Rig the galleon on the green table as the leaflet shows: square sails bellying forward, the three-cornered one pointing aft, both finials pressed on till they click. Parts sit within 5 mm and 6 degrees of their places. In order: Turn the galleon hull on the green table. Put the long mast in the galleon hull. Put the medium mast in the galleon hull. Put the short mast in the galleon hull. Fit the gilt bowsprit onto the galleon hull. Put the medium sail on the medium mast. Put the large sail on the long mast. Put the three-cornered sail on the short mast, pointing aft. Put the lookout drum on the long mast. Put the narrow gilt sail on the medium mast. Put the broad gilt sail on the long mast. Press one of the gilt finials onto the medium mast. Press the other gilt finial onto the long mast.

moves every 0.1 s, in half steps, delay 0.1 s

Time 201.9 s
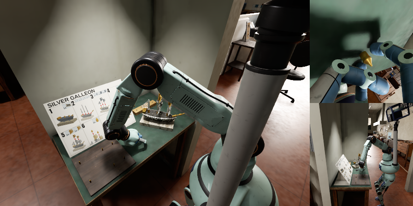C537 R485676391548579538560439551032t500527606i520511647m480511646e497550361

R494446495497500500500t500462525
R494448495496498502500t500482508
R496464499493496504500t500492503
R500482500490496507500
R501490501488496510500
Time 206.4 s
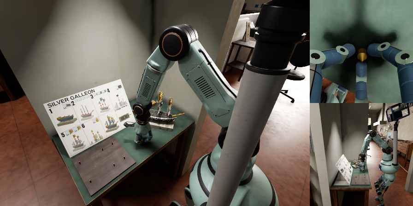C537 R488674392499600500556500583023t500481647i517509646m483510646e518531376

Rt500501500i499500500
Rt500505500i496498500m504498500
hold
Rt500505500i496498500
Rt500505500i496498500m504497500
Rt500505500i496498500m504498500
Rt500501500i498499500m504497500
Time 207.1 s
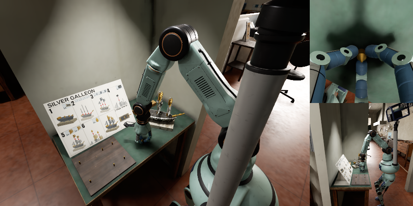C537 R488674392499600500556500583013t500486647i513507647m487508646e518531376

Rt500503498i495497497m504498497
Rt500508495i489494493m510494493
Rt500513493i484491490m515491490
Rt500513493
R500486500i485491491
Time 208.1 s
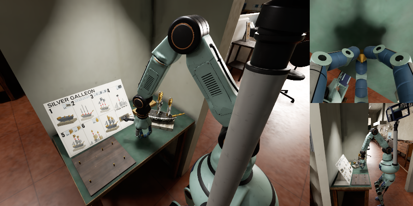C537 R488662392499600500556500583008t500489646i510506646m489506646e525524372

R499490501500500497500
hold
hold
hold
B495501500
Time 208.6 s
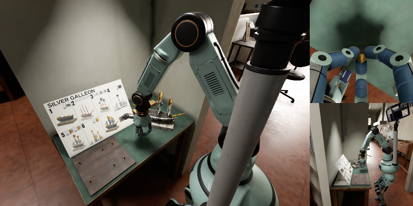C537 R488659392500600500556500583008t500489646i510506646m489506646e527522371

B482505500
B469509500
B462510500
B466509500
B479505500
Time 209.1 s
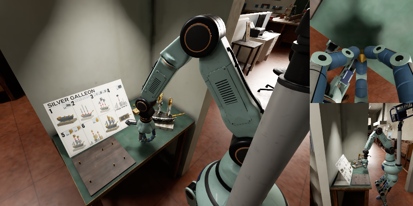C537 R494659379500600500556500583008t500489646i510506646m489506646e532522360

hold
R496504507
hold
hold
hold
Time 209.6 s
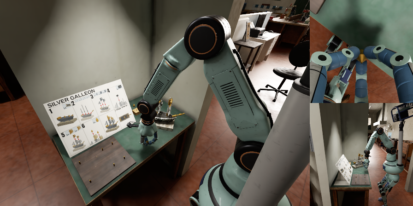C537 R495660377500600500556500583008t500489646i510506646m489506646e534522356

hold
hold
R500474503
R504446507500498500500
R511420518
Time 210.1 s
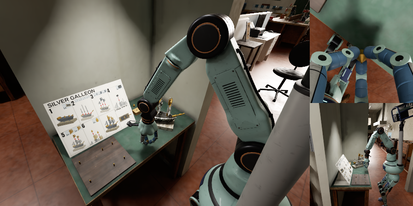C537 R495656377500600500556500583008t500489646i510506646m489506646e536521355

R517408529500498500500i486490491m515492491
R523406543500496500500
R527408553
R533414561499496499500
R536420567499496499500
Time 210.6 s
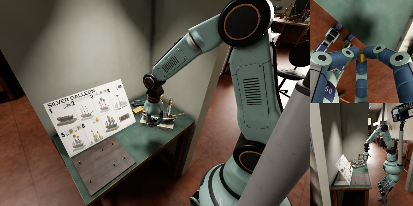C537 R502631388499600500554500584008t500489646i511506646m489506646e551511349

R539428572501496499500
R541434576501496499500
R544440582500496500500
R545446586500496500500
R548458589501496499500
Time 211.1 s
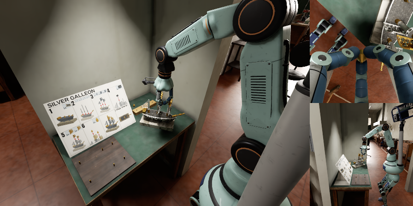C537 R513613408499600500550501586008t500489646i511506646m489506646e561508348

R547470588500496497500
R541492576501496499500
R533512561501496499500
R520530535
R508536515
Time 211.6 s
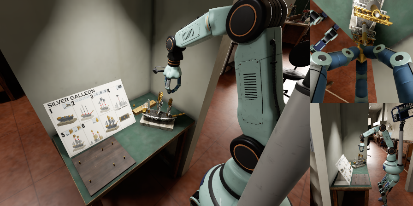C537 R525610428500600499547501588008t500489646i511506646m489506646e561511357

R502526504
hold
hold
hold
R503512497500500506500
R504524496499500510500
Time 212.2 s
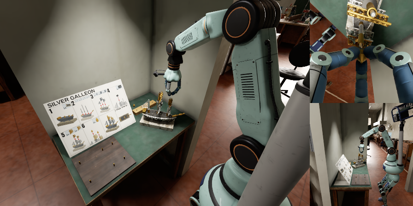C537 R525614429500600500547500588008t500489646i511506646m489506646e560512360

R504520498
R503512500500500503500
R499510499
R499510499
R500506500
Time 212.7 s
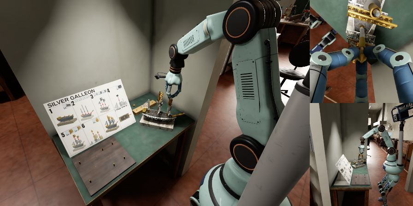C537 R526618428495600500547503588008t500489646i511506646m489506646e561512360

hold
hold
R500506500
R500510500499500501500
R500512500
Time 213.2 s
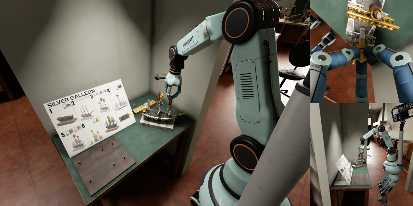C537 R526620428495600500547503588008t500489646i511506646m489506646e561513361

R500510500
R500508500
Rt500511494i485491490m513492492
R500502500
R500498500
R500494500
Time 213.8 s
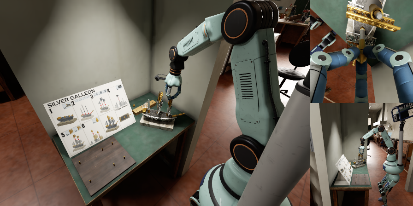C537 R526621428495600499547503588007t500489646i511505646m490506645e560513362

R500490500i484493491
hold
R500496500
hold
hold
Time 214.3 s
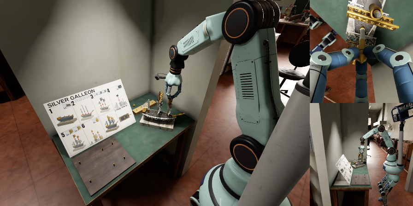C537 R526620428495600499547503588008t500489646i511506646m490506645e561513361

hold
R500504500t500508496i488494493m510494495
R500506500t500503499i496498498m504498499
R500504500t500499500i501501500m499500500
Rt500497500i503502500m497501500
Rt500495499i504502499m496502499
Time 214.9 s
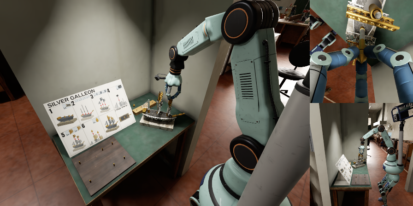C537 R526620429495600499547503588010t500488646i512506646m489507646e560513362

R500496500t500491500i507504500m492505500
R500480500m494504501
R501460499t500495501i504503501
R501444499501500499500
R501436499501500496500
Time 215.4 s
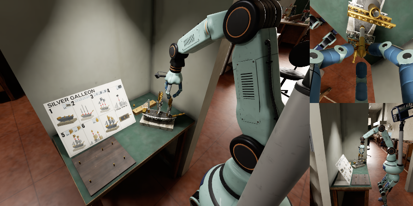C537 R526616428495600499547503588027t500478646i519510646m481511646e561512360

R500428500500500494500
R500430500500500494500
R500454500500500494500
R497482500501500496500
R499496501
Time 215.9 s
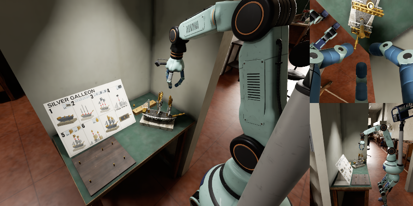C537 R526599428499600500547501588028t500478647i519511646m481511646e563509354

hold
R500500500
hold
B501500500
B510500500
B525500500
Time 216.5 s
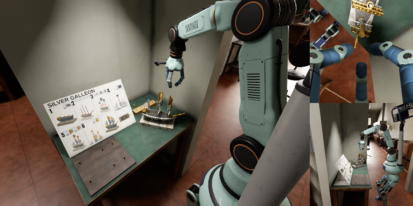C537 R526599428500600501547500588028t500478647i519511646m481511646e563509354

B540501500
B549501501
R496504504499500499500 B550501501
B543501500
B529501500
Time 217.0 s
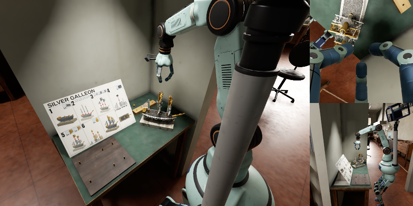C537 R511599444500600500547500588028t500478647i519511646m481511646e549509369

B512500500
hold
hold
hold
hold
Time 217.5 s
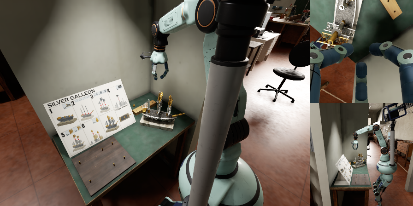C537 R507599449500600500547500588028t500478647i519511646m481511646e544509375

hold
hold
hold
E496509
E487533
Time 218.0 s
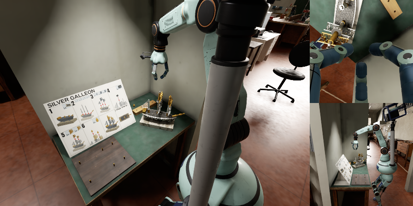C537 R507599449500600500547500588028t500478647i519511646m481511646e544509375

E474565
E463592
E459601
E464588
E477557
